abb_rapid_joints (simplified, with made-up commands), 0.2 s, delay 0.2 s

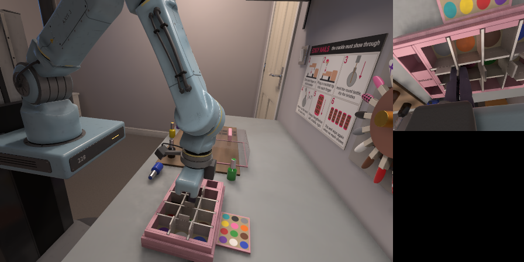R joints 13 46 -3 104 -6 35 -23, 550 -136 43, -2 0 -100, -6 -100 0, 2. Torso joints 495. Base. Camera 604 -494 342, -14 92 -36, 98 18 6
MoveAbsJ [13.3,46.4,-2.8,104.4,-5.9,35.0,-23.3], v10, fine, tool0;
g_MoveTo 2.4;
Set_torso [495.4];
Set_base [0.0,0.0,0.0];

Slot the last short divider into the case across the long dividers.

MoveAbsJ [13.3,46.2,-2.8,104.4,-6.0,35.2,-23.4], v10, fine, tool0;
g_MoveTo 17.3;
Set_base [0.0,-0.1,0.0];
